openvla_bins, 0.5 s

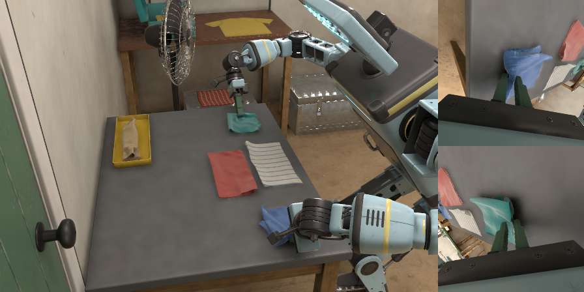R 81 -130 1660, 12 99 -10, -12 11 99, 14. L 191 227 1083, -8 36 93, -15 -93 34, 15. Base. Camera 1554, -2 -85 -53

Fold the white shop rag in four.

126 119 133 127 127 127 32 129 129 118 128 128 128 35 128 128 128
